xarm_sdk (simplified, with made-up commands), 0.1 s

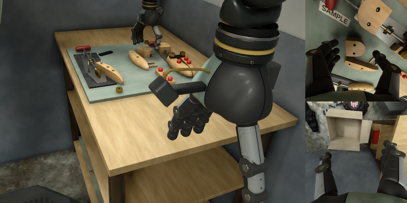R 375 -570 220, 0 0 -100, 0 100 0, 126, tips 0 -75 145, 23 74 147, 0 74 147, -23 74 147. L 635 244 70, 0 2 -100, 42 -91 -2, 86, tips 0 53 145, 23 -51 147, 0 -51 147, -23 -51 147. Base. Camera 181 -767 467, 38 76 -53, 91 -41 6
right.set_servo_cartesian([375.3, -570.5, 220.3, 179.9, -0.1, -180.0])
right.set_gripper_position(850)
right.move_thumb(0.0, -75.3, 145.1)
right.move_index(23.0, 73.6, 146.7)
right.move_middle(0.0, 73.7, 146.7)
right.move_ring(-23.0, 73.7, 146.7)
left.set_servo_cartesian([635.3, 244.0, 69.6, -179.0, -0.2, 24.6])
left.set_gripper_position(580)
left.move_thumb(0.0, 52.7, 144.9)
left.move_index(23.0, -51.2, 146.8)
left.move_middle(0.0, -50.9, 146.8)
left.move_ring(-23.0, -50.9, 147.0)
base.move(0.0, 0.0, 0.0)

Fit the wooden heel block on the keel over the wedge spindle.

right.set_servo_cartesian([375.5, -570.7, 220.2, 179.9, -0.1, -180.0])
left.set_servo_cartesian([633.3, 244.4, 58.8, -178.9, -0.2, 24.5])
left.set_gripper_position(522)
left.move_thumb(0.0, 47.8, 144.9)
left.move_index(23.0, -46.2, 146.8)
left.move_middle(0.0, -47.0, 146.8)
left.move_ring(-23.0, -46.9, 147.0)
base.move(0.1, 0.0, 0.0)
